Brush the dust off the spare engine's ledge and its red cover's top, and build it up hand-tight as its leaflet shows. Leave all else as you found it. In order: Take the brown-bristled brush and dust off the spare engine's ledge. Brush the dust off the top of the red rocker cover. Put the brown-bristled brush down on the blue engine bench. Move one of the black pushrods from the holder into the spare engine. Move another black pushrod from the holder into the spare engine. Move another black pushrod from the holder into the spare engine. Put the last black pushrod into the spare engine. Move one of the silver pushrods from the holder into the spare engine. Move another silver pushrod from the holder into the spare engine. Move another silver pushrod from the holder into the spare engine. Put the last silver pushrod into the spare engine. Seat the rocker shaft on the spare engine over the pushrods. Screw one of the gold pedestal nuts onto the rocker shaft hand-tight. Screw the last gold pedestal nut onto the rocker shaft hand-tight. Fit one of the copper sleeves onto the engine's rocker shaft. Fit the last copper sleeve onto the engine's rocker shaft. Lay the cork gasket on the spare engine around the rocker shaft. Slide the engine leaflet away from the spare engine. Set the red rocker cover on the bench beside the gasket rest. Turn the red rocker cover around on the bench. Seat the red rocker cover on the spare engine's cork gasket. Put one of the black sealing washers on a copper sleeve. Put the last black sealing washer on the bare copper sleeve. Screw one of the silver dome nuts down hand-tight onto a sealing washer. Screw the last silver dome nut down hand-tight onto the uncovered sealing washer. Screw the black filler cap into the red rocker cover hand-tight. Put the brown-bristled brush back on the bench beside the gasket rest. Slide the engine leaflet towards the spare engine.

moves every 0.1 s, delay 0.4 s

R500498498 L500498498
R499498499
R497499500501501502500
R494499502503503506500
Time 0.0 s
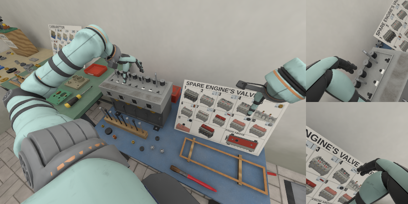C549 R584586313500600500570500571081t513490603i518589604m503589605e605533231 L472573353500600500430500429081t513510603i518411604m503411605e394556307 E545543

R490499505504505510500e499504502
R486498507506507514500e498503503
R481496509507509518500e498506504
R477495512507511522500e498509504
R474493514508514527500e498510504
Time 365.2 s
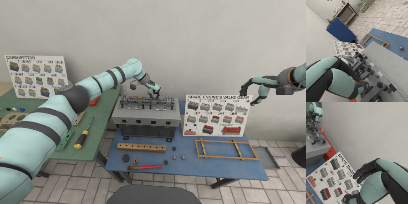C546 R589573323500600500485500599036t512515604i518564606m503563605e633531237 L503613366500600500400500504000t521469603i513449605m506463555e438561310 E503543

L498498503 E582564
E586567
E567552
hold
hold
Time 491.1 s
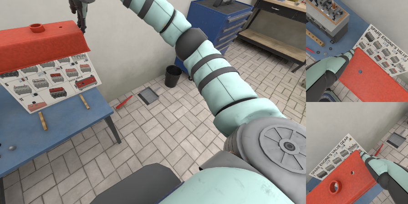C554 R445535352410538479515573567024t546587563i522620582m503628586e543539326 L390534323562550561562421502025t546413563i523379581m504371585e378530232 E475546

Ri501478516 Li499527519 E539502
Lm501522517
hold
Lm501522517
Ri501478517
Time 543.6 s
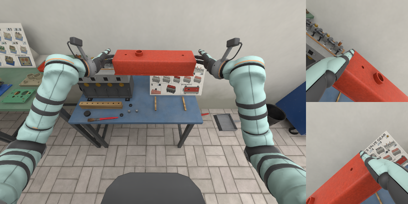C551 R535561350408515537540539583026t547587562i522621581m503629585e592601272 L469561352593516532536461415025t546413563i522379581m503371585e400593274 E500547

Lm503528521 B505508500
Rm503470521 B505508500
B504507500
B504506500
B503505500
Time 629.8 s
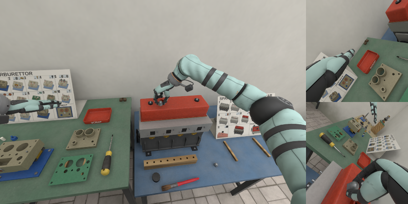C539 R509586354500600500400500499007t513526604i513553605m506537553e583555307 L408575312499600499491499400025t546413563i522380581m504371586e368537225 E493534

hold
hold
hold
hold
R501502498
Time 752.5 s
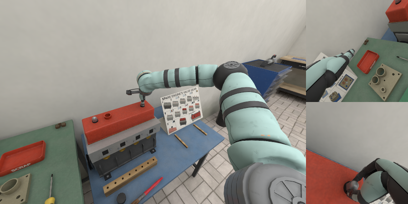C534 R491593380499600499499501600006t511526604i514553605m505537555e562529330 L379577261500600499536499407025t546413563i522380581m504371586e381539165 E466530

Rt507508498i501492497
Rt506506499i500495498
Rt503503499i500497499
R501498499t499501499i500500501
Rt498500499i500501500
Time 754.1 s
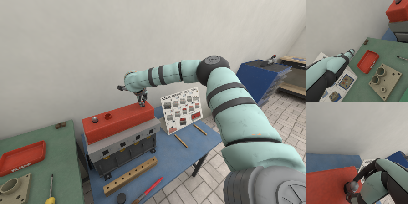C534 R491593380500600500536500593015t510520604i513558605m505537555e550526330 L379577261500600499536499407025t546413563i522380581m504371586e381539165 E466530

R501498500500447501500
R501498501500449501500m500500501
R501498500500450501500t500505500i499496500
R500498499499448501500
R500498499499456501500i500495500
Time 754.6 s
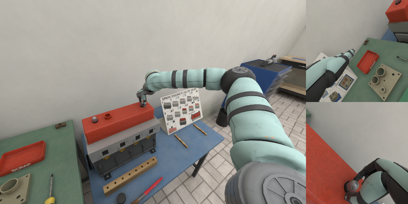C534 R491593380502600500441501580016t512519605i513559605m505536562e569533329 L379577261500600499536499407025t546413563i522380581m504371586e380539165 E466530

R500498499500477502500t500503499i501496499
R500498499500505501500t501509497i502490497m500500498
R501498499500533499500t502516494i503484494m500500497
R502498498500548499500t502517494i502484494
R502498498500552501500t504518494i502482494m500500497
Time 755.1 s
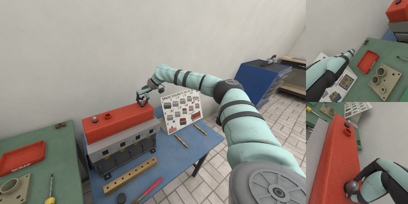C534 R491592380501600501400501500010t513524605i512557606m505536562e566545332 L379577261500600499536499407025t546413563i522380581m504371586e381539165 E466530

R501498499501552501500m500500497
R501498499501552501500t507517495
R501498498501552501500t509516495m500500497
R499497498501553501500t509513496i502486495
R498497497501555500500t507510497i502488496m500500497e457488506
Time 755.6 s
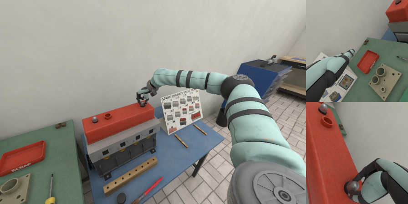C534 R491593380501600500416501554007t509526603i513554605m505536559e572537329 L379577261500600499536499407025t546413563i522380581m504371586e381539165 E466530

R497497497501555500500t507507498i501491497
R495496497501548499500t507503500i501496499m500501498
R494496498501527499500t507503500i500496499
Rt507502501i500497500
Rt507501501i500497500
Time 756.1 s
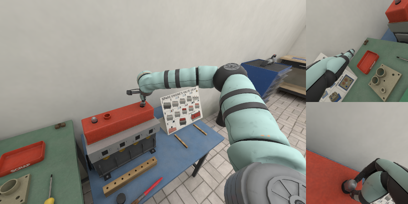C534 R492593380500600499501501600000t507530602i513550604m506536555e559530330 L378577261500600499536499407025t546413563i522380581m504371586e380539165 E466530

Rt507500501i500497500m500500501
R500499499i501497499m500500503
hold
R499499500t504501500m500500503
hold
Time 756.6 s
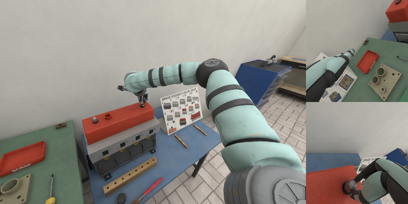C534 R491593381500600500544500590004t506529603i513553605m506537553e547528331 L378577261500600499536499407025t546413563i522380581m504371586e380539166 E466530

hold
R501499499
hold
hold
hold
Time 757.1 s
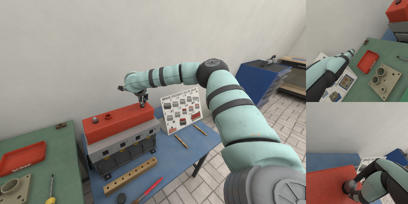C534 R492593381500600500544500590005t508527604i513553605m506537557e548528331 L378577261500600499536499407025t546413563i522380581m504371586e380539166 E466530

R501499499
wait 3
Rt502501500i500499500m500500501
Rt501500500m500500501
Rt500499500i500501500m500500499
Rt500498500i500501500m500500499
Rt500498500i500502500
Rt500497500i500503500
Rt500496500i500504500
Rt501496500i500503500m500500501
Rt503496500m500500503
Ri499501500m500500504
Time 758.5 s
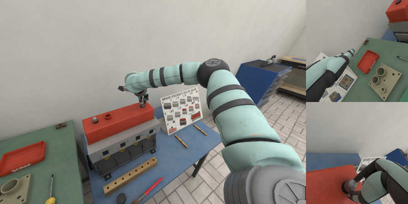C534 R492593380500600501544500590008t508525604i513554605m506537557e549528331 L379577261500600499536499407025t546413563i522380581m504371586e381539166 E466530

R501498500500496500500t503499500m500500504
R499498500500477500500i500501500
R498498500500457500500i500501500
R500498500500448500500m499500501
R502498499500446500500t501502500i500498500
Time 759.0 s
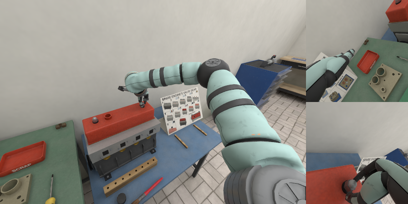C534 R492593380500600501543499590015t511520604i513558605m506537560e549528331 L379577261500600499536499407025t546413563i522380581m504371586e381539166 E466530

R502499499500445500500t501504500i500496500
R501499500500449501500i500496500m500500501
R501498501500469502500t500503500i500495500
R501498500500493502500t500503501i500501500e502499499
R500498498500521500500t500498501i500499500
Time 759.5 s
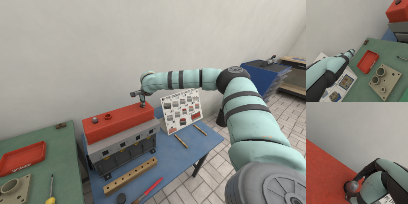C534 R491593380502600500460500592014t512521604i513558605m505537562e565533330 L379577261500600499536499407025t546413563i522380581m504371586e380539166 E466530

R500498498500544500500t500508498i501490497m500500499
R500498499500553501500t502518494i503479493m500500497
R500498499500554500500t503527488i505471487
R501498499501555499500t505529486i506469484m500500497
R502498499501551499500m500500497e453491502
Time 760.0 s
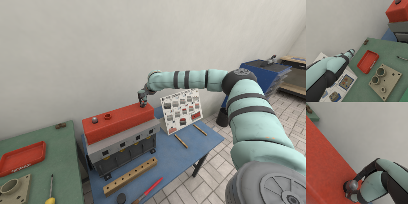C534 R491593380501600500448500586011t513523605i513557606m505537563e570534329 L378577261500600499536499407025t546413563i522380581m504371586e380539165 E466530

R502497498501531499500t511528487
R503497498501511499500t514527488i504473487m500500497
Rt516524490i503476489
Rt517521492i503480491m500500498
Rt517518493i501483493m500500498 E502502
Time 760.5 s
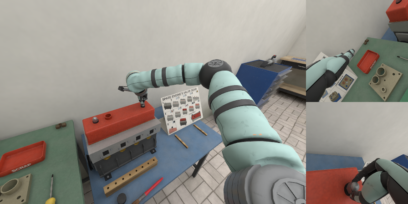C534 R491593380500600500540500592004t504528603i514552605m505537558e552529331 L379577261500600499536499407025t546413563i522380581m504371586e382539165 E466530

Rm500500498 E512518
Rm500500498 E529547
Rt514520493m500501498 E547579
E558600
E559602
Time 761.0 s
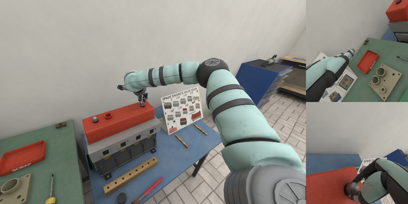C534 R492593380500600501544499590007t507525604i513552605m505537555e549528330 L379577261500600499536499407025t546413563i522380581m504371586e381538165 E467530

E549583
E530551
Rt515521493i503483494
hold
hold
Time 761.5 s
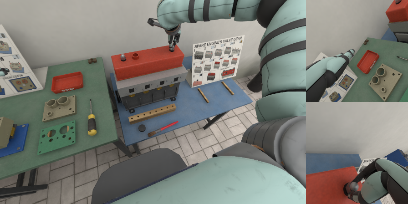C561 R533582384500600500566499575008t508525604i513552605m505538553e575517321 L393566299500600499510499400025t546413563i522380581m504371586e370528206 E482556

hold
Rt514520492i502481492
hold
Rt510514495i500486495
Rt503504499i499496499
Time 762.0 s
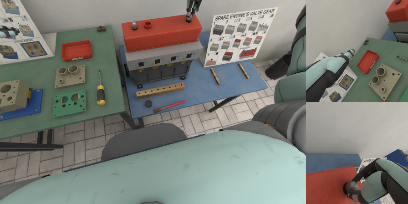C568 R545580384501600500571499570007t510526604i515553605m505538553e582515318 L399564310500600499502499400025t546413563i522380581m504371586e368526219 E486563

Rt499499500i499501500
Rt500499500i500502500
Rt501498500i500502500
Rt501498500i500502500
Rt502493500i500506500m500499502
Rt503494500i499507499m500499505
Ri498504500m500498506
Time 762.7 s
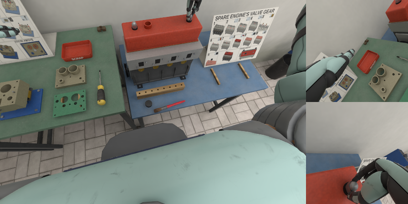C568 R545580384501600500572499570010t508524604i515555606m505538553e582515318 L399564310500600499502499400025t546413563i522380581m504371586e368526219 E486563

Rm500499506
R501496499m500500505
R501488498
R501481498
R501480499t501500501m500500501
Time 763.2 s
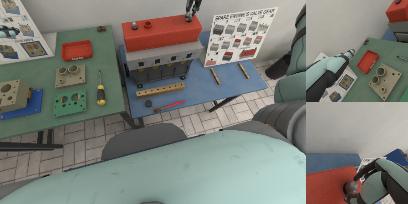C568 R545580384501600500572499569019t512517604i513562605m505536558e581515318 L398564310500600499502499400025t546413563i522380581m504371586e368526219 E486563

R500483499
R500491499
R501496499
R501498499
hold
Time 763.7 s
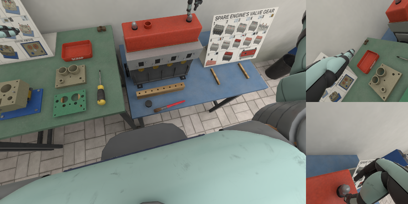C568 R545572384500600500572499569020t512517604i513562606m505536562e582512317 L398564310500600499502499400025t546413563i522380581m504371586e368526219 E486563

R501499499
hold
R501499499
hold
R501499499
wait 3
Rt500497500i500504501m500500505
Rt500488501i501512501m499505521
Rt500478500i503519500m499525538
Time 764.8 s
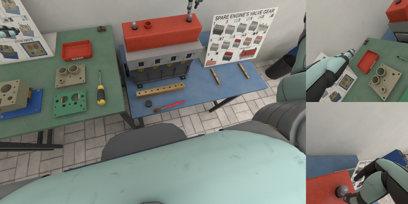C568 R545571384501600500572499569019t513517605i513562606m505536562e582511317 L398564310500600499502499400025t546413563i522380581m504371586e368526219 E486563

Rt500476498i506522498m500543536
Rt500483497i505515498m500542523
Ri505509498m502533507
Rt500496499m501518501
hold
Ri500501500
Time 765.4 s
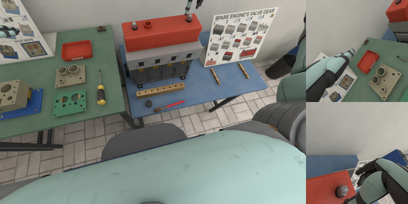C568 R545571384501600500572499569066t513496605i517583606m504565603e582511317 L398564310500600499502499400025t546413563i522380581m504371586e368526219 E486563

hold
hold
R497494488500494500500t500503501i500494501m500497500
R492489475500487500500t500509501i500488501m500491500
R488490464500482500500t500511501i500488501m500489500
R485495456500478500500t500512501i500496500m500489500
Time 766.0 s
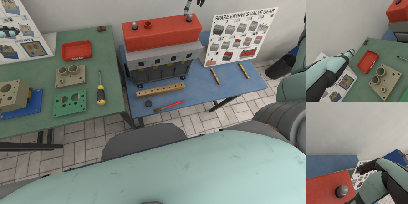C568 R545571384501600500572499569081t512489603i520589604m505590606e582511317 L398564310500600499502499400025t546413563i522380581m504371586e368526219 E486563

R481500453499476500500t500504500i500496500m500496500
R478506455499475500500t500504500m500495500
R475514459499476500500i500498500m500499500
R473519463499476500500t500501500i500499500m500498500
R471523467499475500500t500502500i500499500m500499500
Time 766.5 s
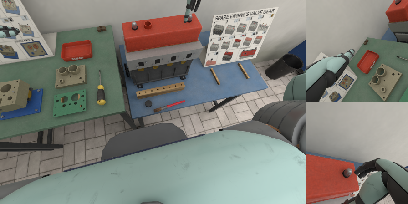C568 R538568367501600502547498588064t513501605i520578606m505578606e591508311 L398564310500600499502499400025t546413563i522380581m504371586e368526219 E486563

R469525470499475501500t500507500i500496500m500496499e492512510
R470530472498476501500t500501500i500500499m500499500
R473534474499476500500t500506500i500497500m500496500
R478538476500475500500t500497500i500501500m500501500
R482541478499475501500
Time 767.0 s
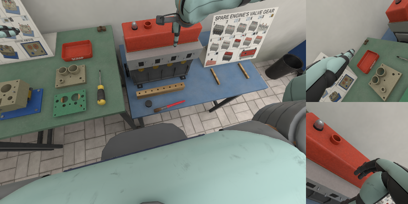C568 R523578347501600502502498600058t513504605i520575606m505575606e594511311 L398564310500600499502499400025t546413563i522380581m504371586e368526220 E486563

R485543478499476501500
R487544478500476501500i500501500
R489544479500475501500e497533504
R490544479500475500500e495531503
R491545479500475500500e494532502
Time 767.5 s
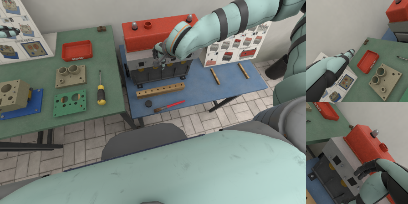C568 R509599334501600501457500590056t513506605i520573605m505574605e589524318 L398564310500600499502499400025t546413563i522380581m504371586e368526220 E486563

R492546480499476501500e492530502
R492546480499476501500
R492546481500475500500
R493545482500476500500
R495543483500477501500
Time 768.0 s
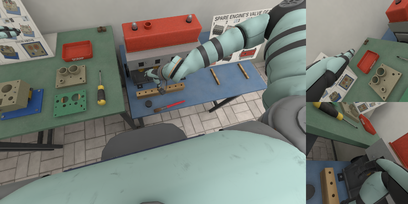C568 R503625323501600501420500561057t512504605i520574605m505574605e586542321 L398564310500600499502499400025t546413563i522380581m504371586e368526220 E486563

R497534487500482501500
R498523492500488500500
R500512496500493500500
hold
hold
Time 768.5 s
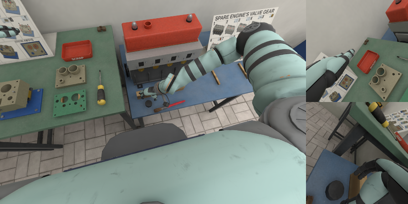C568 R499649313501600501402500520057t512504605i520574605m505574605e578557321 L398564310500600499502499400025t546413563i522380581m504371586e368526219 E486563

hold
E500491
E500467
E499436
E498411
E498403
